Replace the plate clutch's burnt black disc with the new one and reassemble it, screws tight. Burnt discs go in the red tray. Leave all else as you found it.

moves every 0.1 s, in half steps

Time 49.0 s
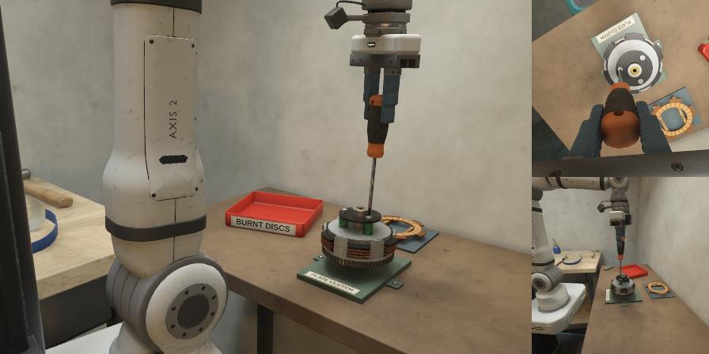C516 R546526432502600501463500593031e474469372

R501500497499622503500
R500500496499628503500
R498500496498630501500
R496498497498630501500
R496500497500630500500
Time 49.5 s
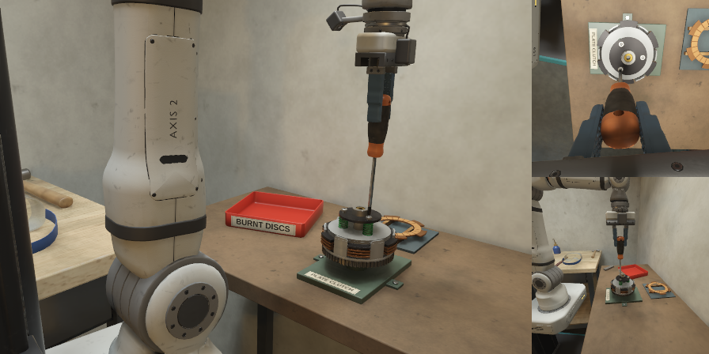C516 R546526431501600499565500576031e475469372

R497500499500628500500
R497500499498628501500
R496498500498630501500
R496500502500630500500
R496498500500630500500
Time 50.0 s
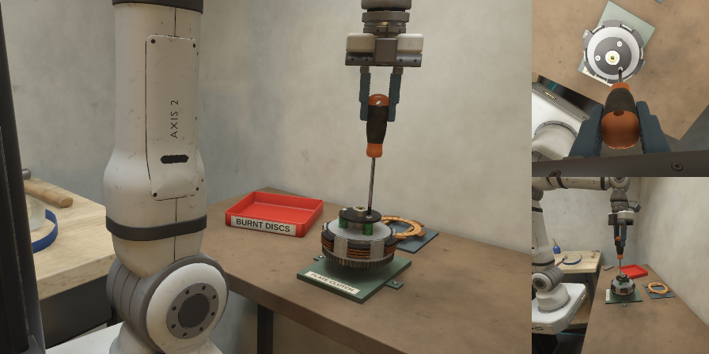C516 R545526431500600499597500476031e475469372

R496500502501630502500
R499500503501630502500
R499500503498628501500
R499498503498628501500
R500498504500630500500
